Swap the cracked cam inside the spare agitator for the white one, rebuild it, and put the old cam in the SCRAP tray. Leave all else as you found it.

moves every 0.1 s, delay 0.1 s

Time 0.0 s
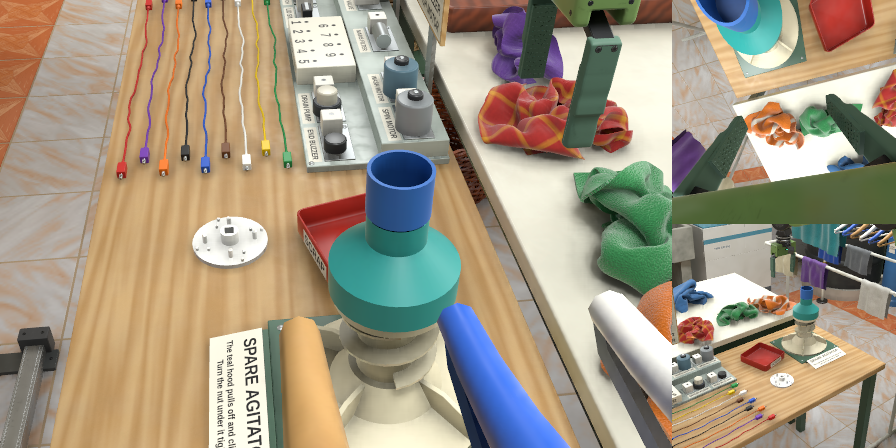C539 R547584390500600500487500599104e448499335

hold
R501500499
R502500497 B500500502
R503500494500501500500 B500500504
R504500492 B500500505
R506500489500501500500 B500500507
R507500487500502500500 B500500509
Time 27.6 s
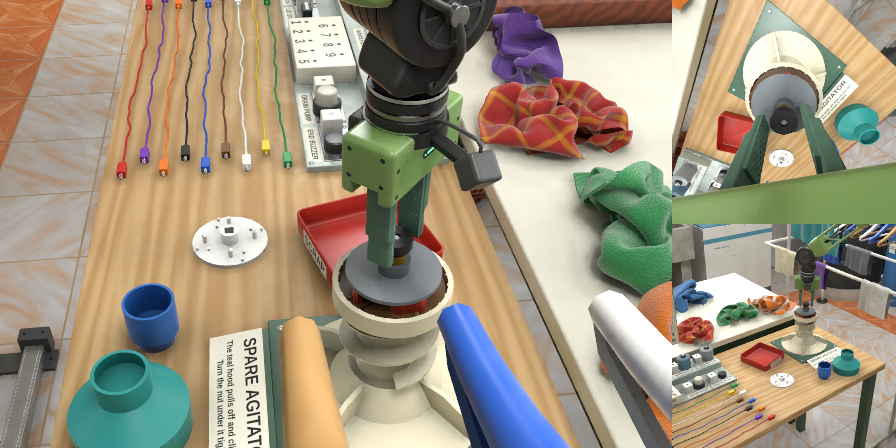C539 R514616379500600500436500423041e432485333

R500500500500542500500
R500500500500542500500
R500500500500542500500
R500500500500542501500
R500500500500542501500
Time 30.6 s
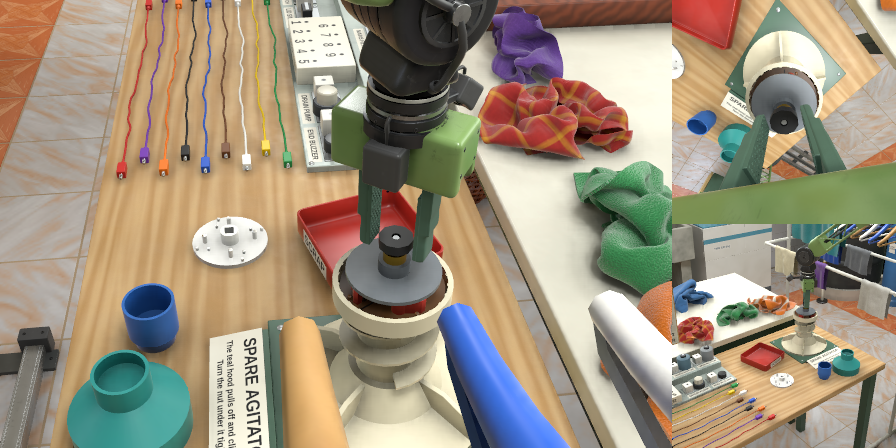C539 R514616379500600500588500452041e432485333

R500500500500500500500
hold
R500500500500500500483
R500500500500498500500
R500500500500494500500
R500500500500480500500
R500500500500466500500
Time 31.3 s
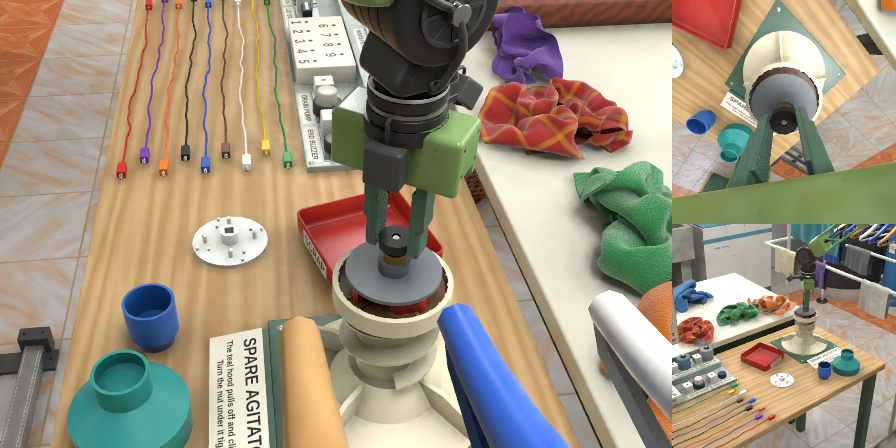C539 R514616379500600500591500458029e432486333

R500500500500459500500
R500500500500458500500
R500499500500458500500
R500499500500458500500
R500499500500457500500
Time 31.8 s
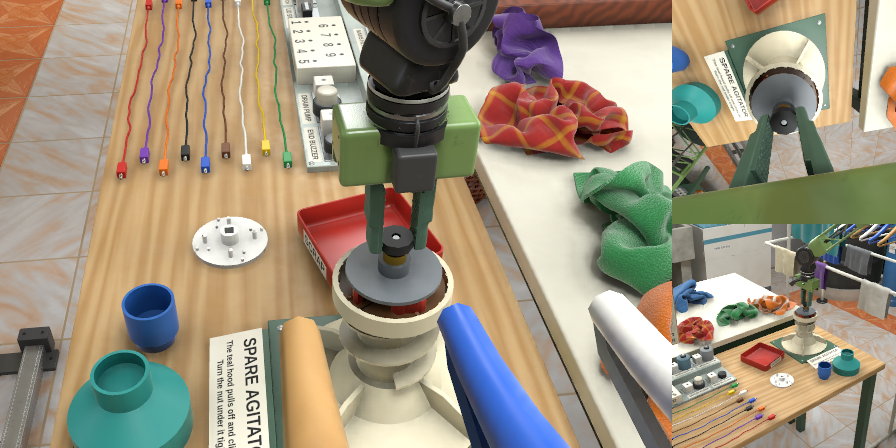C539 R514616379500600500597500524029e432485333

R500499500500457500500
R500499500500458500500
R500499500500458500500
R500499500500458500500
R500499500500457500500
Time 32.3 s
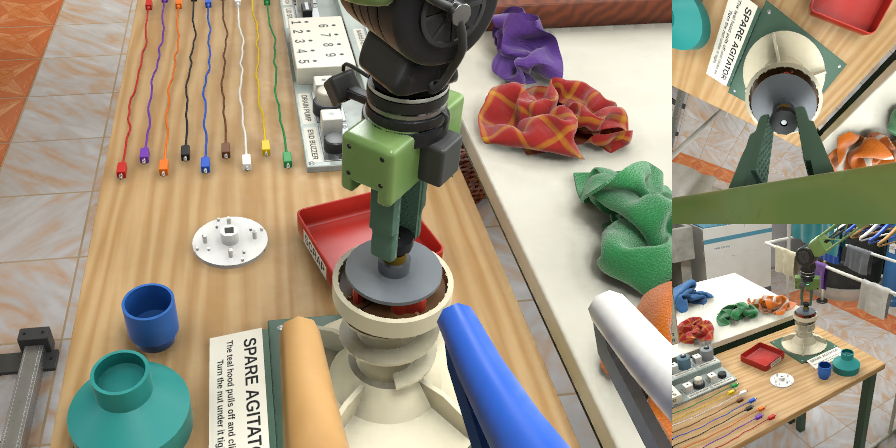C539 R514616379500600500552500585029e432485333

R500499500500457500500
R500499500500458500500
R500499500500458500500
R501498500500458500500
R501498500500458500500
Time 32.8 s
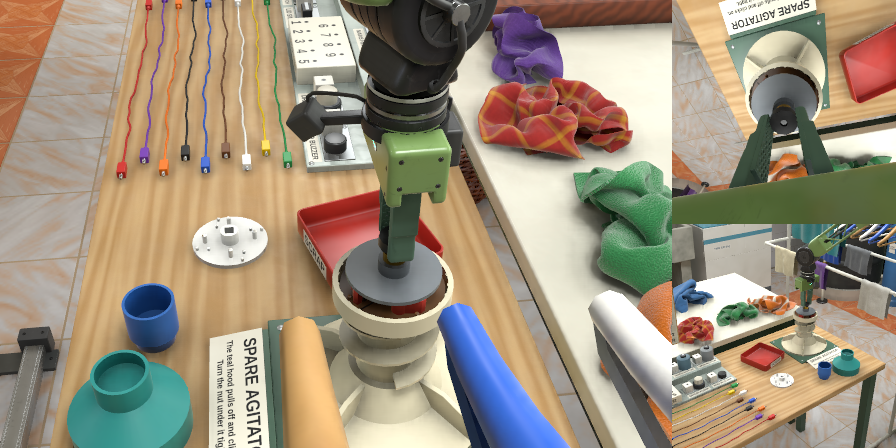C539 R514616379500600500477500597029e432485333

R501498500500457500500
R500498500500457500500
R500498500500458500500
R501498500500458500500
R501498500500458500500
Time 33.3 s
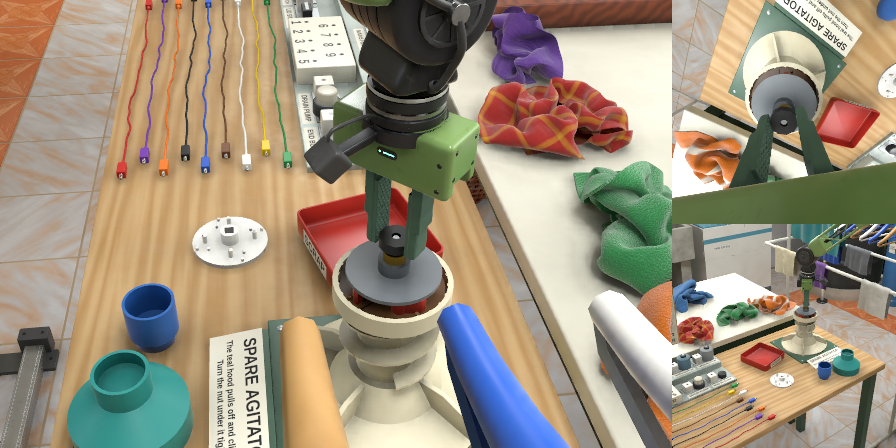C539 R514616379500600500415500553029e432485333

R501498500500457500500
R500498500500457500500
R501498500500458500500
R501498500500458500500
R501498500500458500500
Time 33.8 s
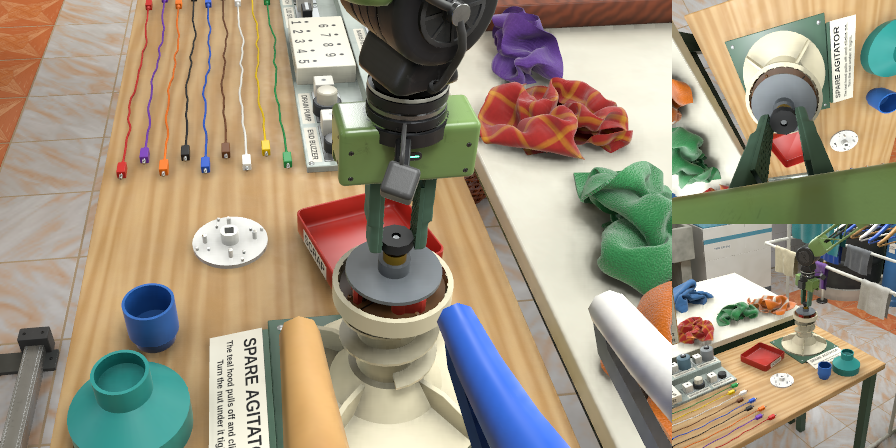C539 R514616379500600500402500478029e432485333

R501497500500458500500
R501497500500457500500
R501497500500457500500
R501497500500458500500
R501497500500458500500
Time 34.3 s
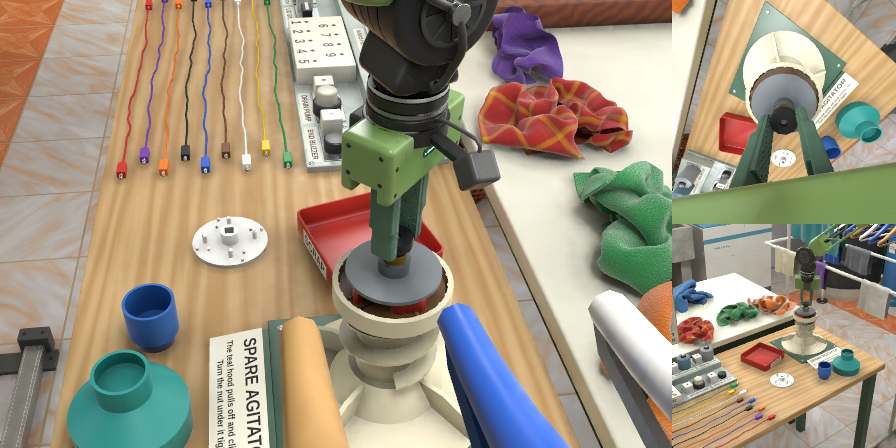C539 R514616379500600500447500415029e432485333

R501497500500458500500
R501497500500457500500
R501497500500460500500
R501497500500475500500
hold
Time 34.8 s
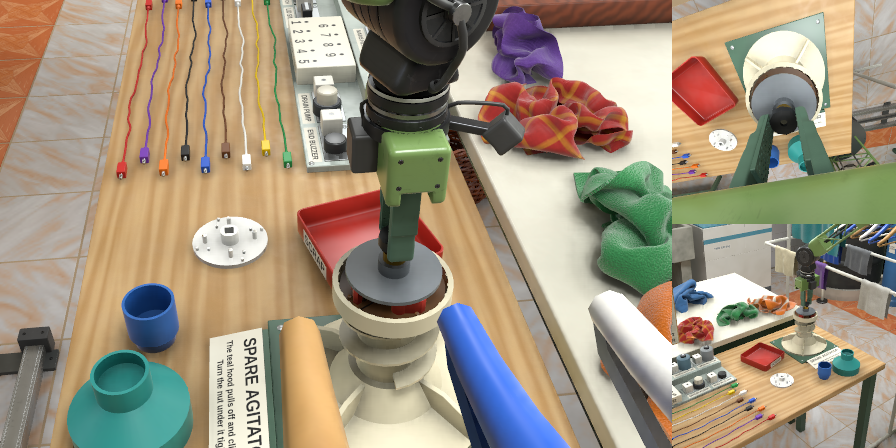C539 R514616379500600500520500402029e432485333

hold
R501497500500500500500
hold
R500500500
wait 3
R500498500500502500511
R501497500500506500500
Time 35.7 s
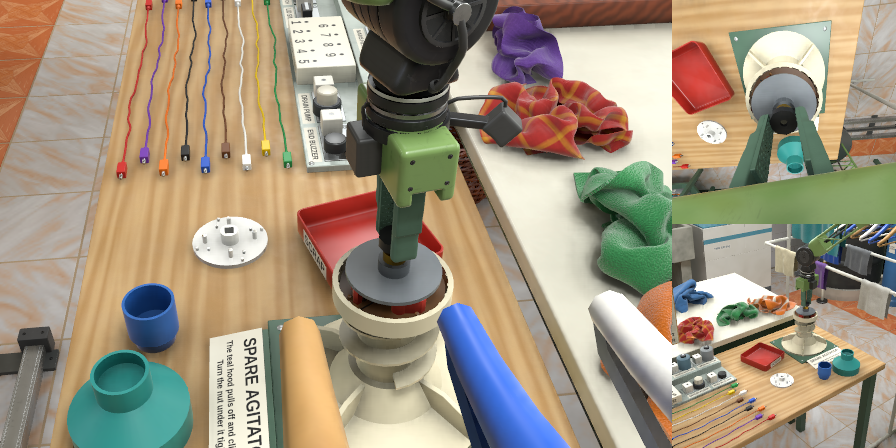C539 R514616379500600500528500404029e432485333

R501498499500520500500
R500500500500534500500
R500500500500541500500
R500500500500542500500
R500500500500542500500
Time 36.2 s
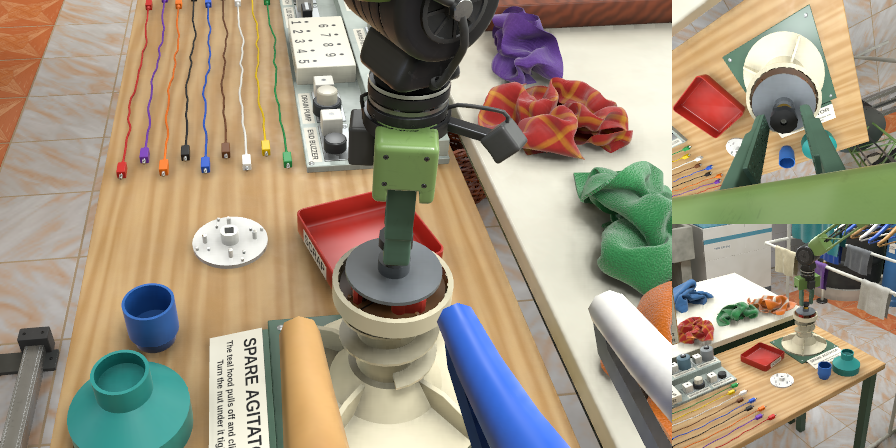C539 R514615379500600500485500401040e431485333

R500500500500543500500
R500500500500543500500
R500501500500542500500
R500501500500542500500
R500500500500542500500
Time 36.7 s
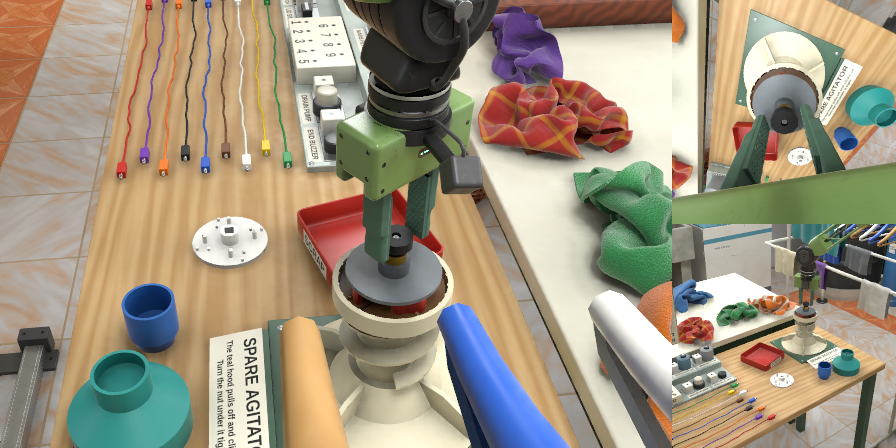C539 R514615378500600500420500440040e431485333

R500500500500542500500
R499500500500542500500
R500500500500543500500
R500500500500543500500
R500500500500542500500
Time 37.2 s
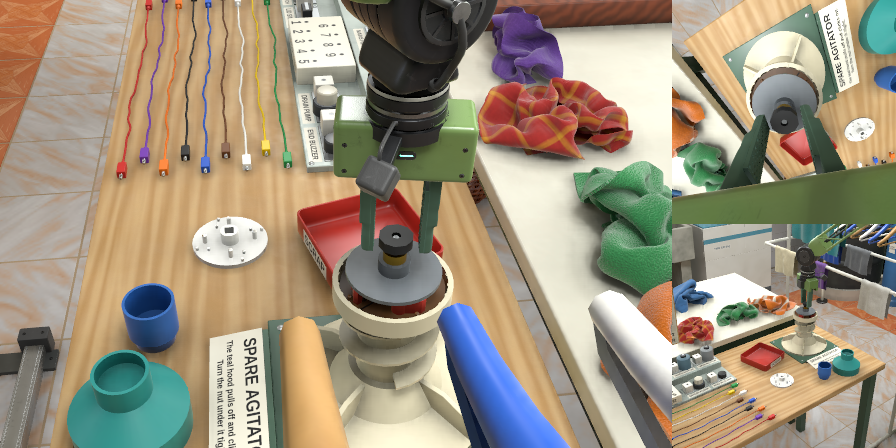C539 R514615378500600500401500514040e431485333

R500501500500542500500
R500500500500542500500
R500500500500542500500
R500500500500542500500
R500500500500542500500
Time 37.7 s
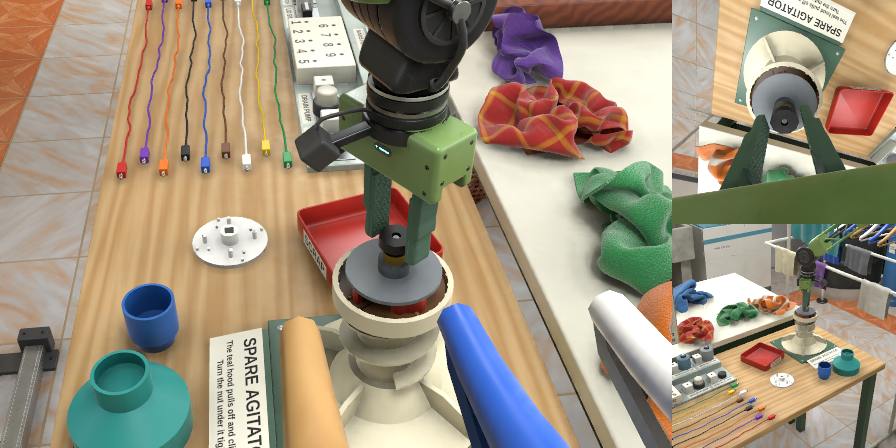C539 R514615378500600500440500580040e431485333

R500501500500542500500
R500500500500543500500
R500500500501543500500
R500500500501542500500
R500500500500542500500
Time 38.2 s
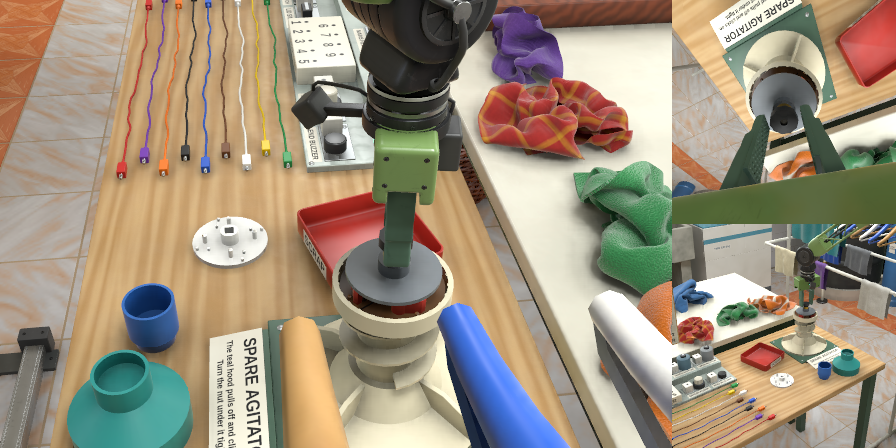C539 R514616378500600500521500598040e432485333

R500501500500542500500
R500500500500542500500
R500500500500542500500
R500501500500542500500
R500501500500543500500
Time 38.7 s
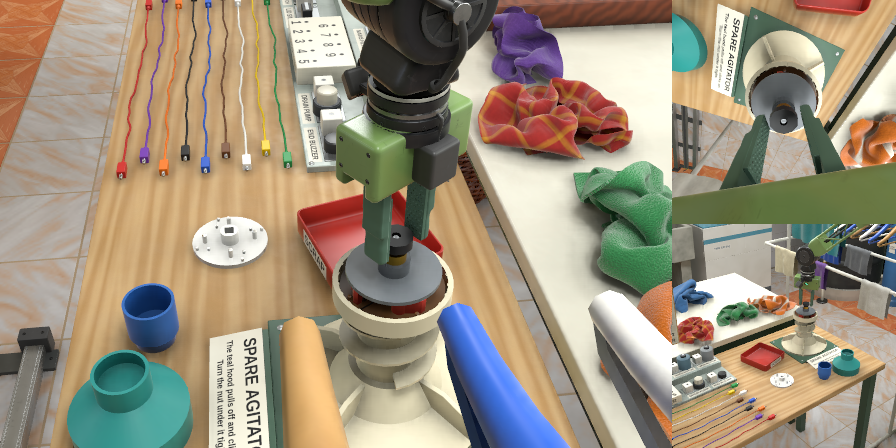C539 R514616378500600500579500561040e432485333

R500500500500543500500
R500500500500542500500
R500500500500542500500
R500500500500542500500
R500500500500539500500
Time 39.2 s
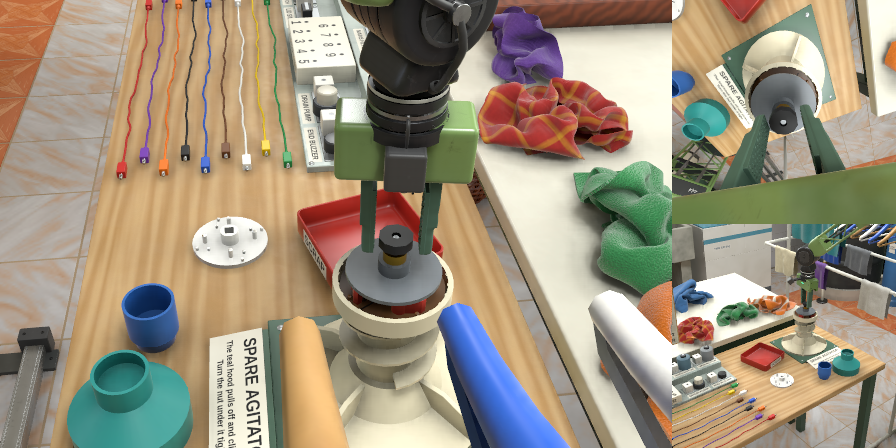C539 R514616378500600500599500488040e432485333

R500500500500525500500
hold
hold
R500500500500500500500
hold
R500500500500500500484
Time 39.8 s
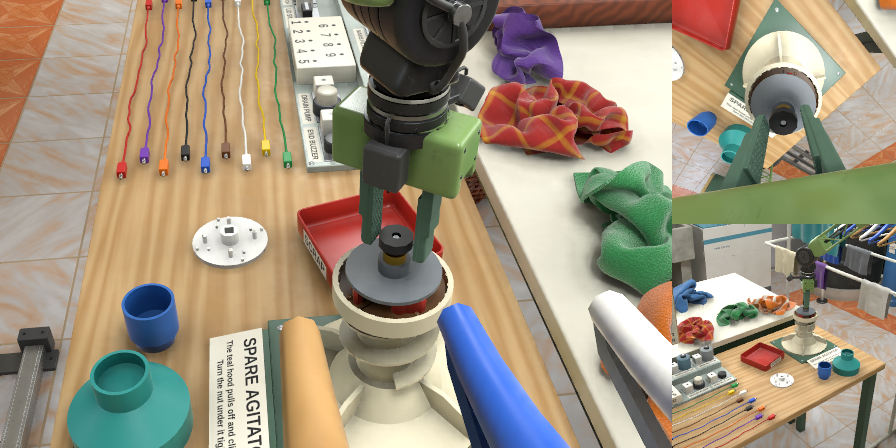C539 R514616378500600500588500452040e432486333

R500500500500498500500
R500500500500494500500
R501500500500480500500
R501499500500466500500
R501499500500459500500
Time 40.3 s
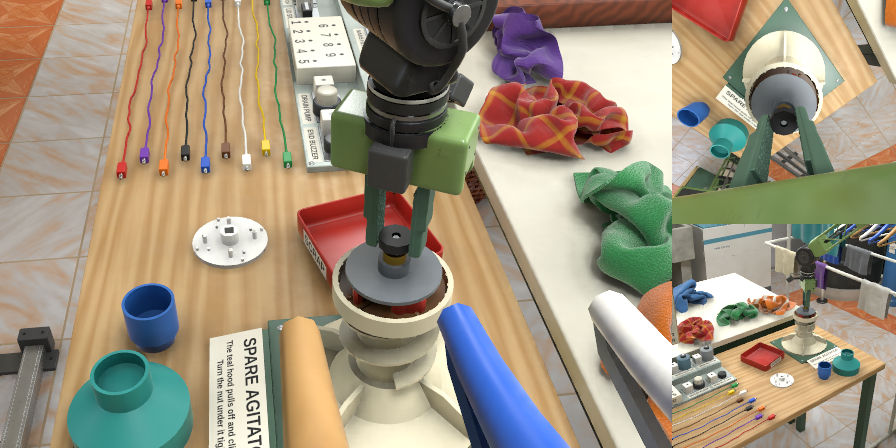C539 R514616379500600500595500470029e432486333

R501499500500457500500
R501499500500457500500
R501499500500457500500
R501499500500457500500
R501499500500457500500
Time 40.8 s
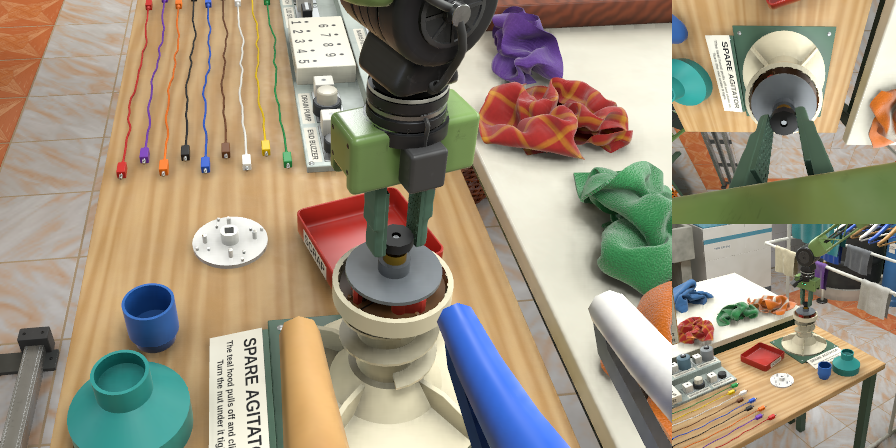C539 R514616379500600500585500552029e432485333

R501499500500457500500
R501499500500457500500
R501499500500457500500
R501499500500457500500
R501498500500457500500
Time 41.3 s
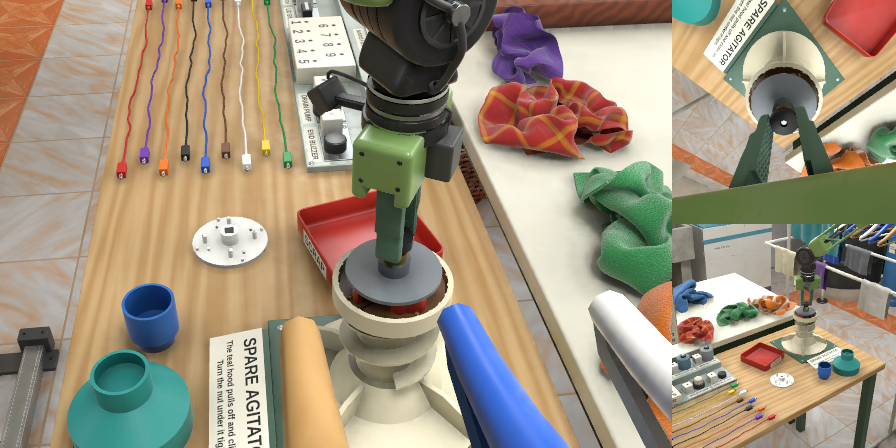C539 R514616379500600500531500595029e432485333

R501498500500457500500
R501498500500457500500
R501498500500457500500
R501498500500457500500
R501498500500457500500
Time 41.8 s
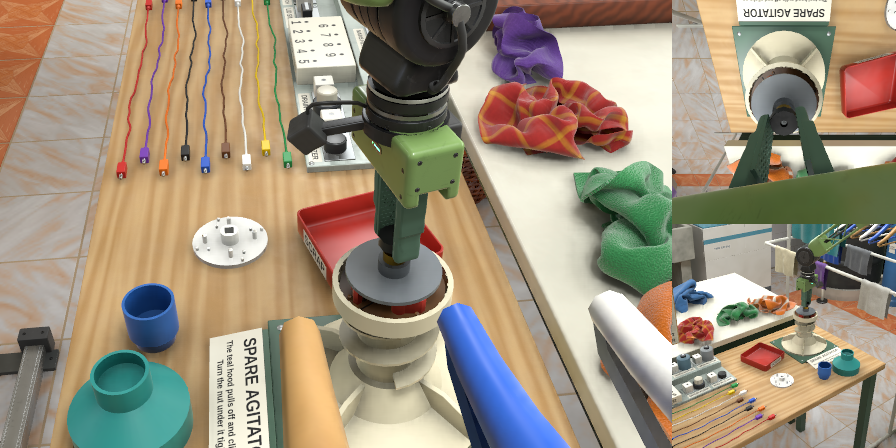C539 R514616379500600500449500586029e432485333

R501498500500457500500
R501498500500457500500
R501498500500457500500
R501498500500457500500
R501498499500457500500
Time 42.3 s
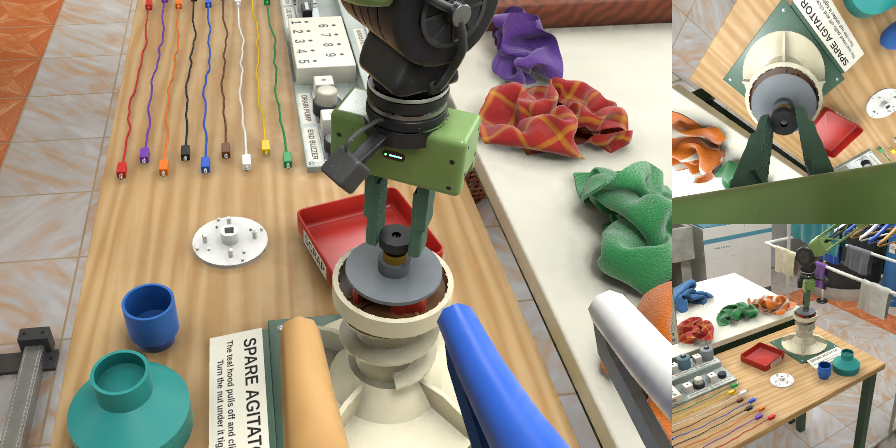C539 R514616379500600500405500532029e432485333

R501497499500457500500
R501497500500457500500
R501497500500457500500
R501497500500457500500
R501497499500457500500
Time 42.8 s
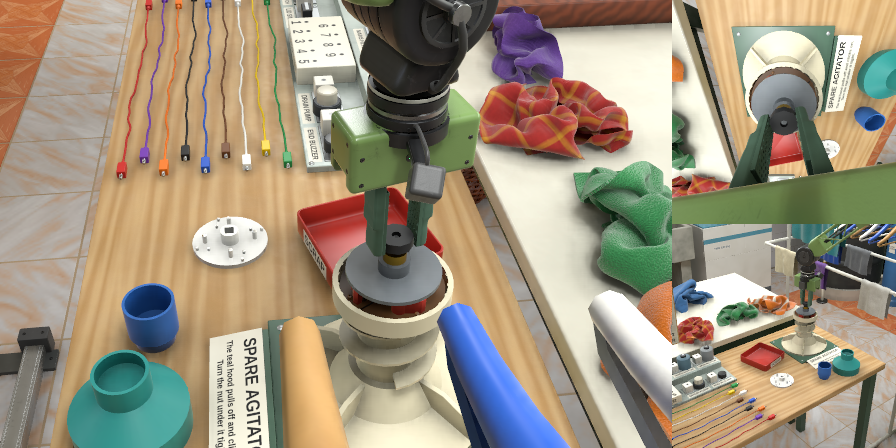C539 R514616379500600500414500449029e432485333

R501497499500457500500
R501497500500457500500
R501497500500457500500
R501497500500457500500
R501497499500457500500
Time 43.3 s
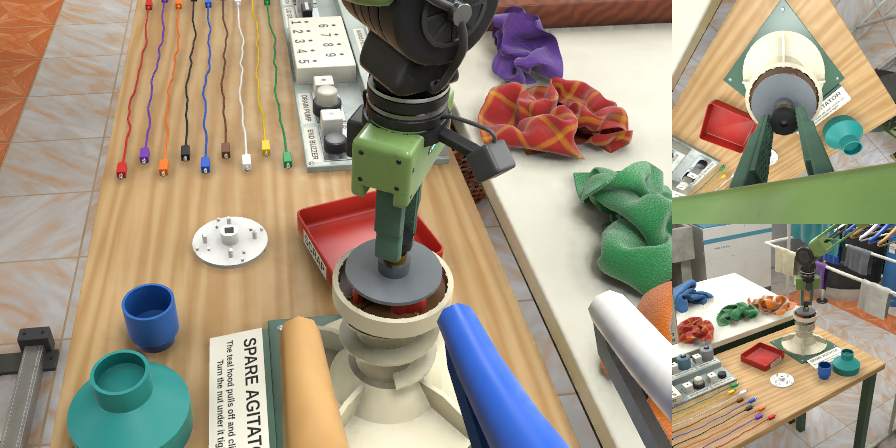C539 R514616379500600500474500403029e432485333

R501497499500457500500
R501497500500460500500
R501497500500474500500
hold
hold
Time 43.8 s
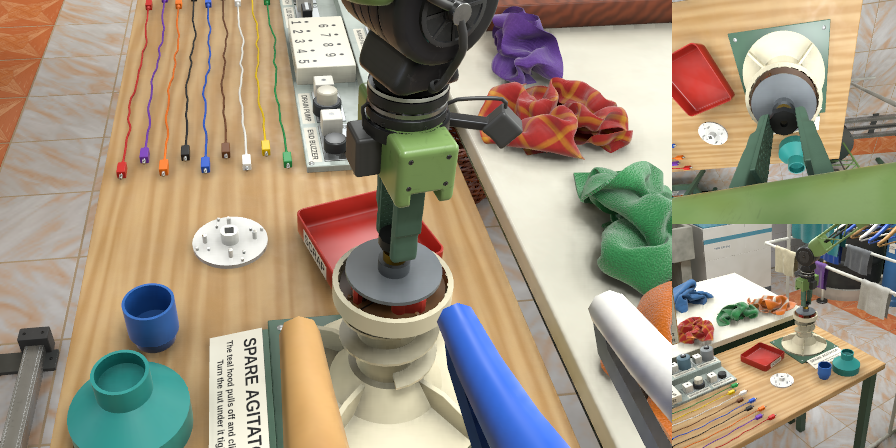C539 R514616379500600500527500404029e432485333

hold
R500500500
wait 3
R500498500500502500511
R501497500500506500500
R501497500500519500500
R500499500500533500500
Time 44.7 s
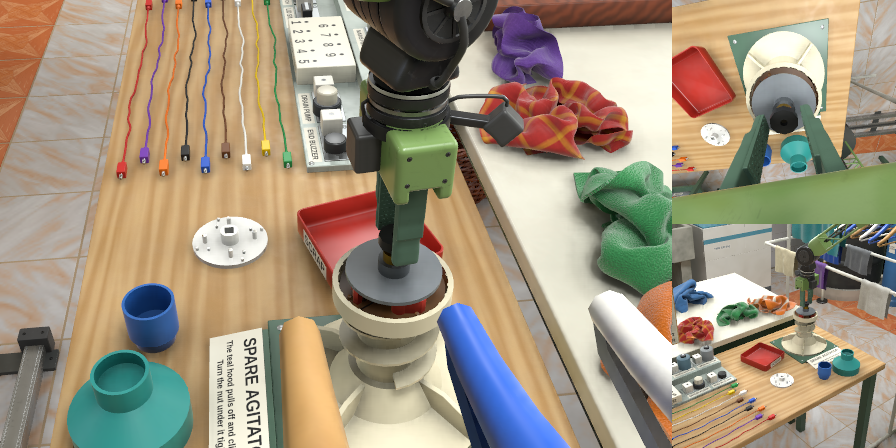C539 R514615379500600500521500402040e432485333

R500500500500541500500
R500500500500542500500
R500501500500542500500
R500500500500542500500
R500500500500542500500
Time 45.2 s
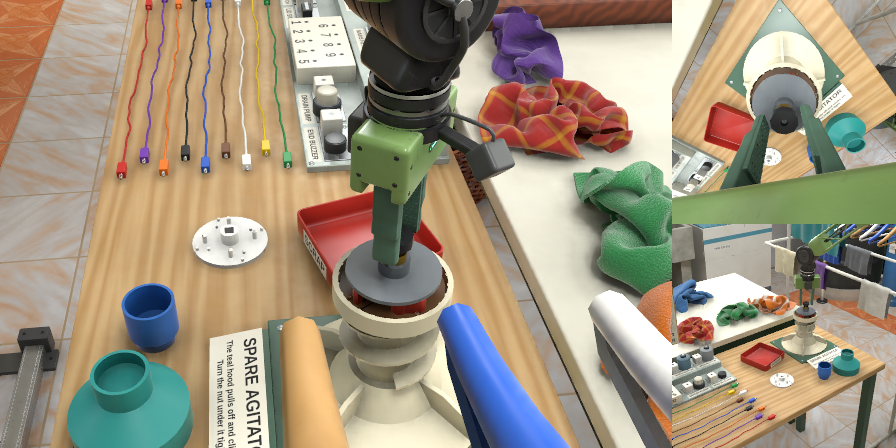C539 R514615379500600500449500414040e432485333

R500500500500542500500
R500500500500542500500
R500500500500543500500
R500501500500543500500
R500501500500542500500
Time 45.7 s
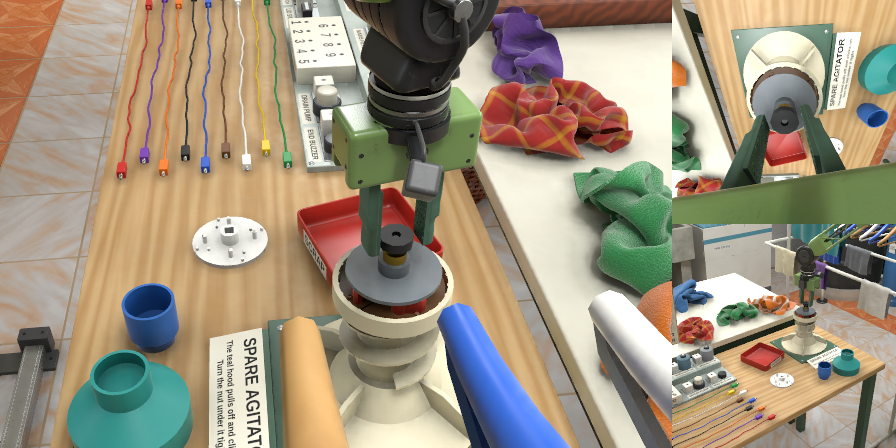C539 R514615378500600500403500475040e432485333

R500500500500542500500
R500500500500542500500
R500500500500542500500
R500501500500542500500
R500500500500542500500
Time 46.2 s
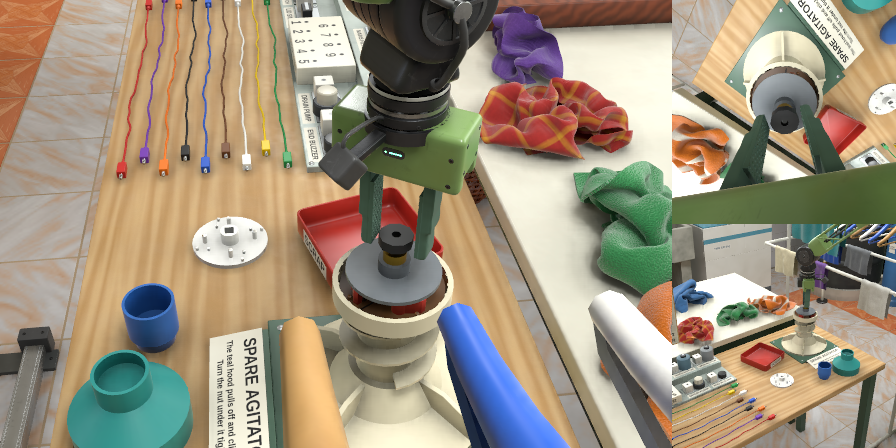C539 R514616378500600500418500557040e432485333

R500500500500542500500
R500500500500542500500
R500500500500542500500
R500500500500542500500
R500500500500542500500
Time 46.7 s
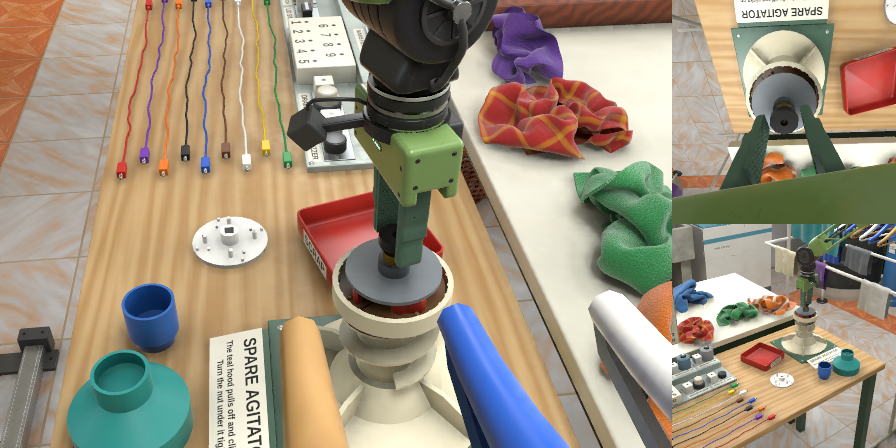C539 R514616378500600500474500596040e432485333

R500501500500543500500
R500501500500543500500
R500500500500539500500
R500500500500524500500
R500500500500509500500
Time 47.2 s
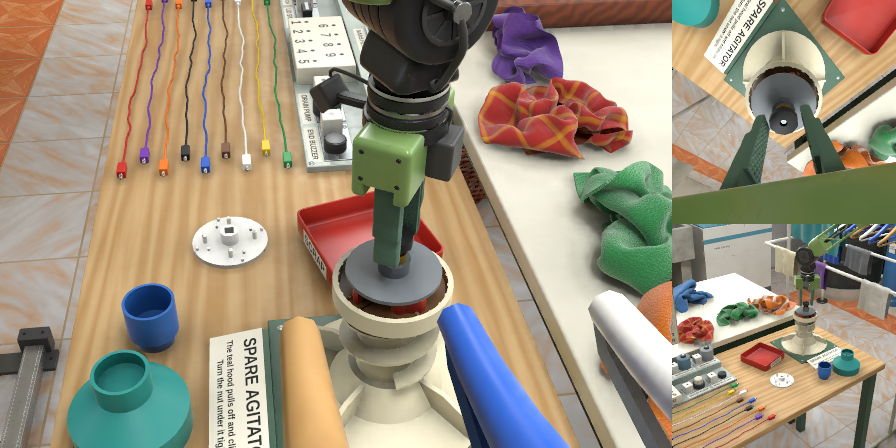C539 R514616378500600500545500589040e432485333

hold
hold
R500500500500498500484
R500500500500494500500
R500500500500481500500
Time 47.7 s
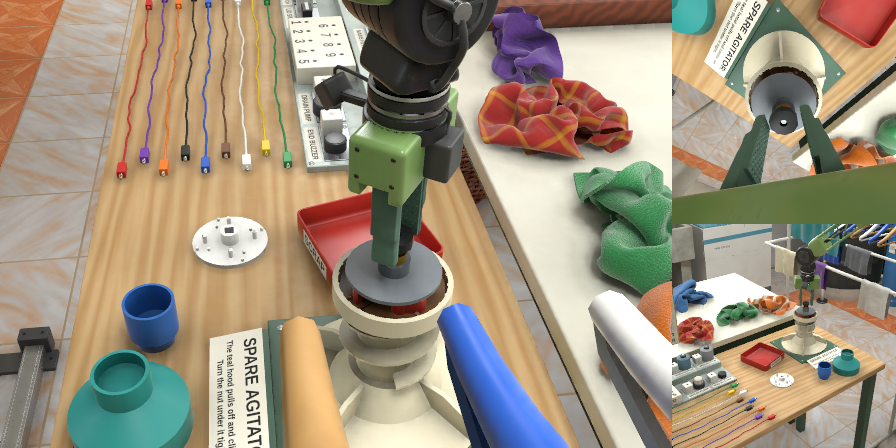C539 R514616378500600500546500589036e432485333

R500500500500467500500
R500499500500459500500
R500499500500458500500
R500499500500458500500
R500499500500458500500
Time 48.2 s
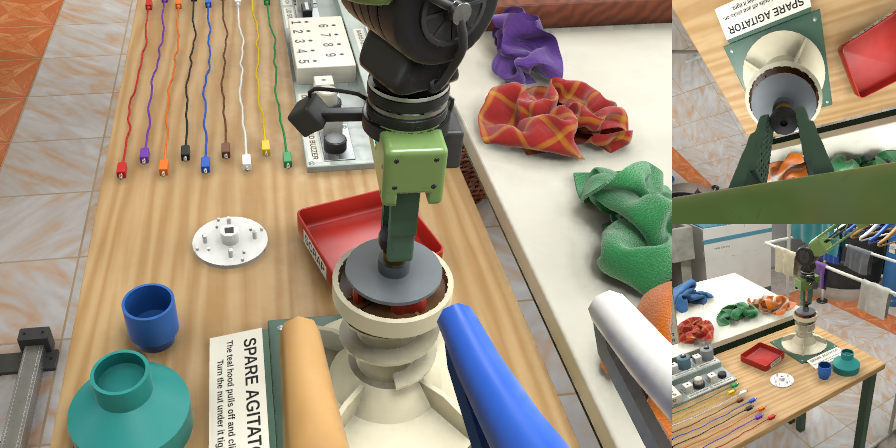C539 R514616379500600500485500599029e432485333

R500499500500458500500
R500499500500458500500
R500499499500458500500
R500498499500458500500
R500498499500458500500
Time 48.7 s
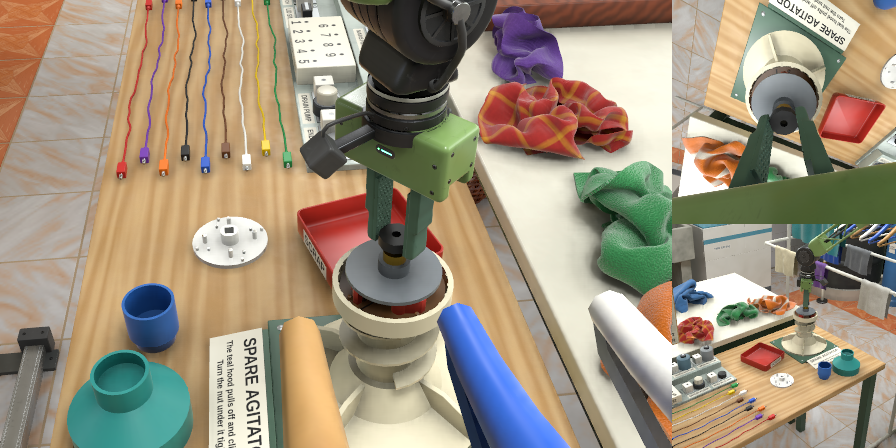C539 R514616379500600500420500560029e432485333

R500498500500458500500
R500498499500458500500
R500498499500458500500
R501498499500459500500
R501498499500459500500
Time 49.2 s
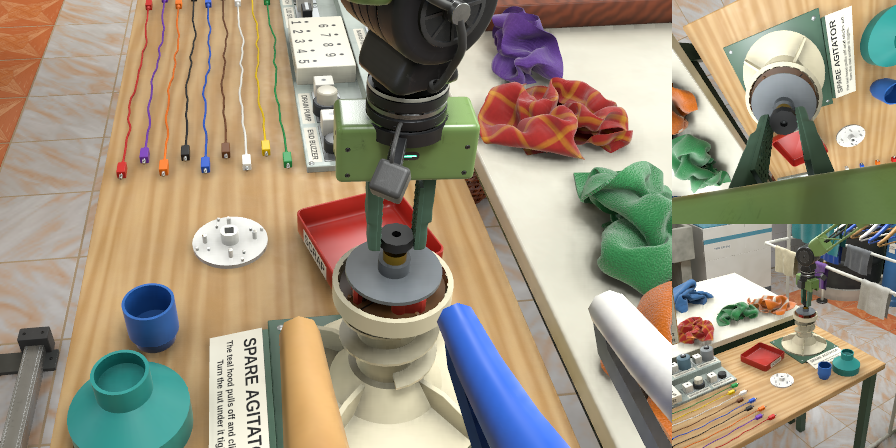C539 R514616379500600500402500480029e432485333

R501498499500458500500
R501497499500458500500
R501497499500458500500
R501497499500458499500
R501499500500458499500
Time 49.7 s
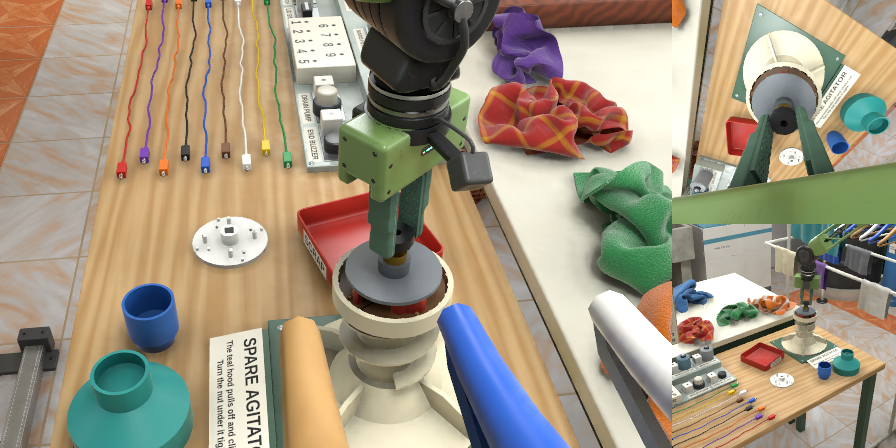C539 R514615379500600500438500422029e432485333

R500500500499458500500
R500500500499458500500
R501500499500469500500
R501500499500486500500
hold
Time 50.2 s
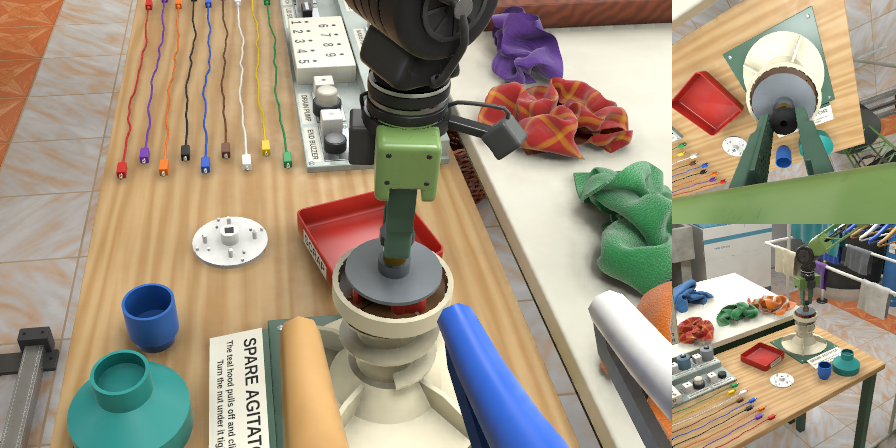C539 R514615378500600500499500400029e431485333

R500500500500500499500
hold
hold
R501494500
R501483500
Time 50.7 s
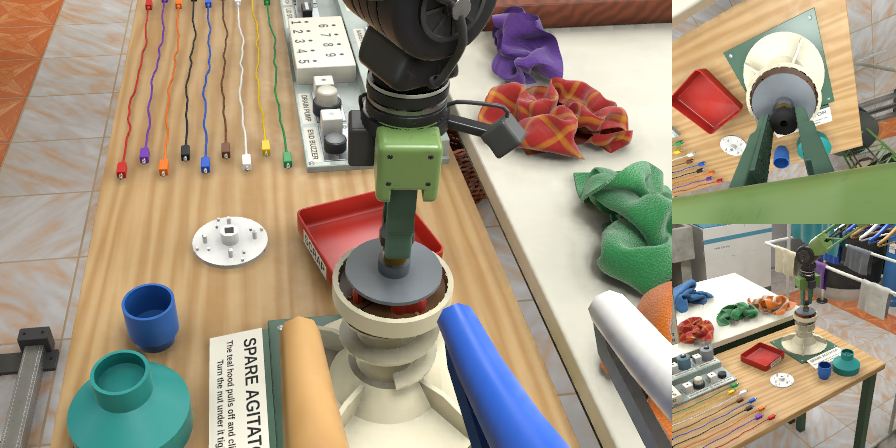C539 R514615378500600500500500400029e431485333

R498479503500507500500
R493483507500517500500
R489494512500527500500
R486503515500533500500
R485510517500537501500
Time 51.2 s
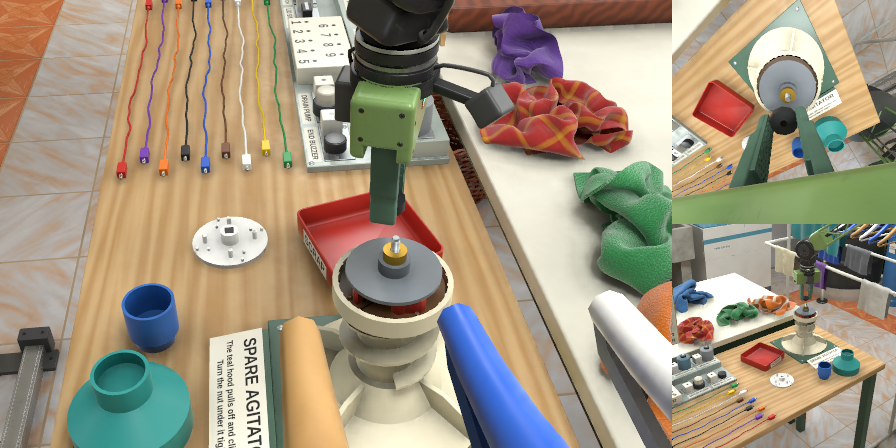C539 R510608383500600500465500406029e426482334

R485513517500538501500
R486514516500539500500
R485515517500539500500
R485516517500539500500
R486516516500537500500
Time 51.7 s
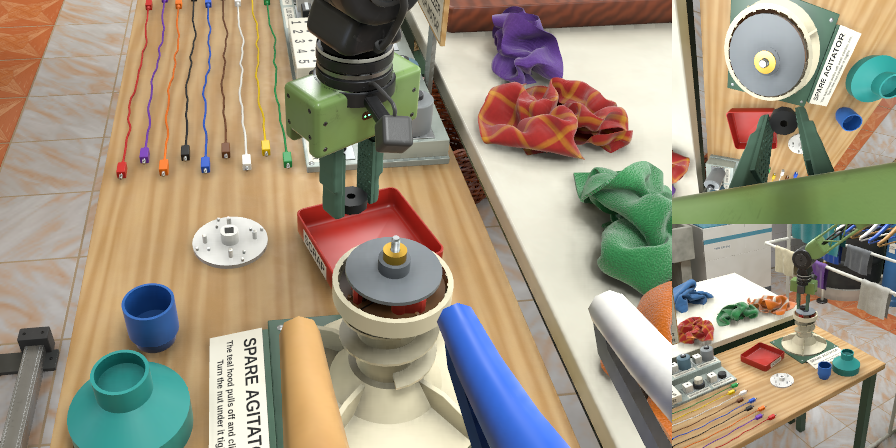C539 R503615391500600500416500446029e425484339

R486518516500536500500
R486523516500536500500
R486529516500537500500
R486531516501538500500
R486533516501539500500
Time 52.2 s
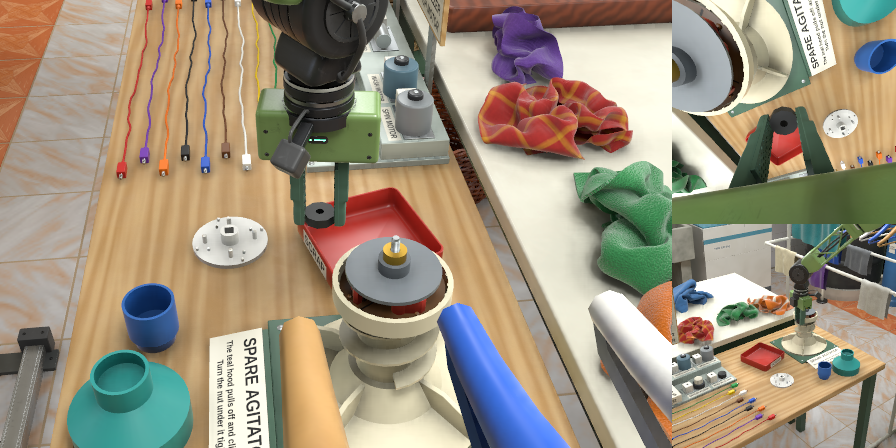C539 R496627400500600500401500511029e426487347

R485533516500539500500
R485533517500539500500
R485532517500539500500
R484532517500539500500
R485533517500539500500
